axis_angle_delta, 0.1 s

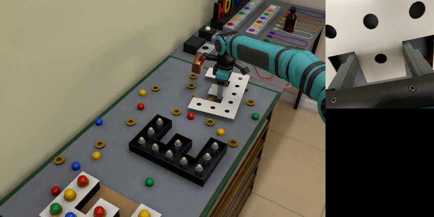R 801 -422 41, 0 0 -100, -25 97 0, 70. Camera 309 613 927, 46 -59 -66, -80 -60 -2

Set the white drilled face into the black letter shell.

position: -0.2 3.0 2.6; rotation: 0.00 0.00 -1.00 8.1; gripper: 5.7
